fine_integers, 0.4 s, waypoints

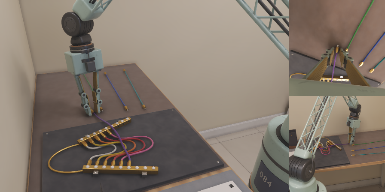R 662 -468 26, -5 14 -99, -96 -29 0, 25. Base. Camera 751 384 547, -31 -82 -48, -94 34 2
66155,-46750,2601,-24453,18166,1879,2520,0,0,0

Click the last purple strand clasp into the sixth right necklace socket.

66104,-46677,2559,-24507,18139,1849,1520,3,3,3
